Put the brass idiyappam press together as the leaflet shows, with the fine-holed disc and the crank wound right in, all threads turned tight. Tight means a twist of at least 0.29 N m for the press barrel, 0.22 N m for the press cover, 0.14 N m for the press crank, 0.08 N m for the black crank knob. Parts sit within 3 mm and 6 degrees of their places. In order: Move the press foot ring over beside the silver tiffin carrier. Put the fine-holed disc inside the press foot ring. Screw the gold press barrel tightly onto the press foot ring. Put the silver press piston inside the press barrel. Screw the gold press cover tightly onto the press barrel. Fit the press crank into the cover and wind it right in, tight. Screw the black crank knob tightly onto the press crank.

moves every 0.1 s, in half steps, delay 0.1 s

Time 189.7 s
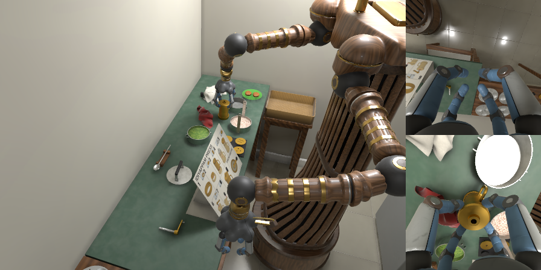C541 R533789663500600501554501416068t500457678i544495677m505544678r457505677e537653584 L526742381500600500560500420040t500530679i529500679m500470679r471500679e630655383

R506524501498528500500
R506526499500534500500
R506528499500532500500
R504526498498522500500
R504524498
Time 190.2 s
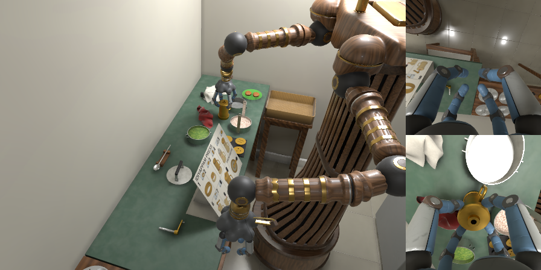C541 R533789663499600501538501407068t500457678i544495677m506544677r457505677e536652585 L527742381500600500560500420040t500530679i529500679m500470679r471500679e630655383

hold
hold
R502500500t500515495i480503493m496479493r520497493
R504500496t500501500i498500500m500498500r502500500
Rt500499500i500499500m501500500r500501500
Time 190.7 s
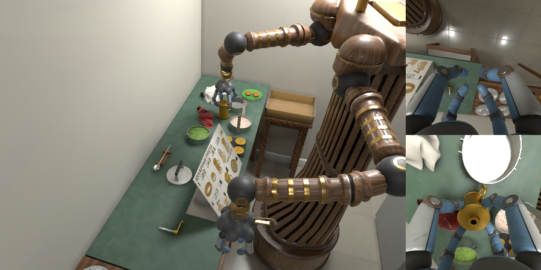C541 R533789663500600500532500405069t500457678i544495677m506545678r457505677e536651585 L526742381500600500560500420040t500530679i529500679m500470679r471500679e630655383

R504496498500502500500t500499500i501499500m501501500r499501500
R504472498t500499499i501500499m500501499r499501499
R504446498t500498499i502500499m500502499r498500499
R504444500t500498499i503500499m500503499r498500499
R502458500t500496500i503502501m498503501r496497501e502464496
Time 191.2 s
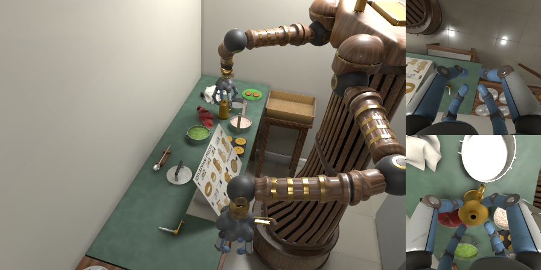C541 R533785663500600500531500405073t500454678i546494677m507546678r455506677e537646583 L526742381500600500560500420040t500530679i529500679m500470679r471500679e630655383

R502478502t500497501i503504502m496503502r496496502e502482498
R502490504i502505502m495502502r497495502e502496496
Rt500499501r498497501e500498500
Rt500499500m497501500
Ri500501500r499499500
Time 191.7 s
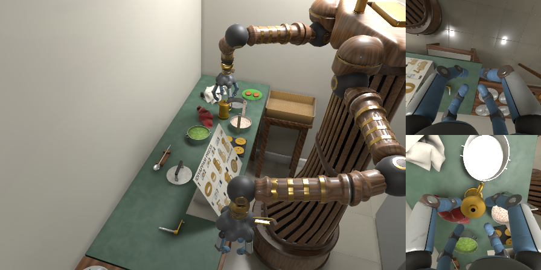C541 R534777663500600500531501405082t500450679i551499679m502551679r450501679e537641583 L526742381500600500560500420040t500530679i529500679m500470679r471500679e630655383

hold
hold
hold
R525484515 L484512518500502500500
R551464527 L462530538
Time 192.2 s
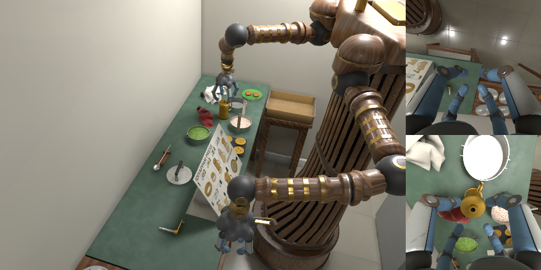C541 R534777663500600500531500405083t500449679i551500679m500551679r449500679e537641583 L526743381500600500560500420040t500530679i529500679m500470679r471500679e630655383

R578448542500498500500 L440548558500504500500
R595438550500496500500 L424558571498506500500e408538519
R605430553 L418562578498506500500e403538524
R607428555498498500500e495464554 L418562578500506502500e400542532
R609430555498498498500e494466562 L420564576500506502500e404546536
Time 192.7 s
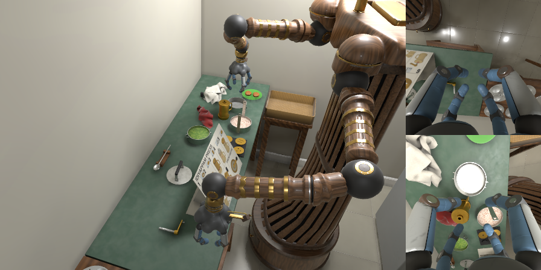C541 R557760675499600501533501406083t500449679i551500679m500551679r449500679e536634590 L507758398501600500556500417040t500530679i529500679m500470679r471500679e611663387

R607430555500498498500e495468564 L420564576500506502500e401546544
R597436550500498498500 L418564576500506502500e400546552
R582444543 L418564578498506502500e401544560
R561462530498498498500 L418564578498506502500e400544568
R538478520 L416564576500506502500e404546577
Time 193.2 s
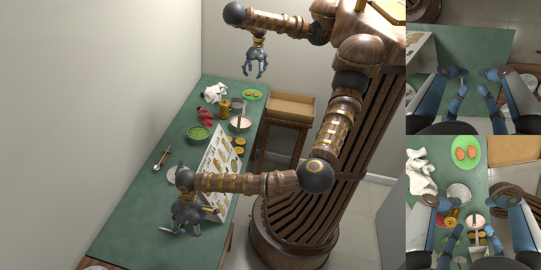C541 R582743687499600501535501406083t500449679i551500679m500551679r449500679e535625608 L484776419501600500551500414040t500530679i529500679m500470679r471500679e585675399

R519490512 L416564576500506502500e405542585
R510494505 L420566572498506504500e410540591
L436566560498504504500e425540589
L457566542500504504500
L480552520
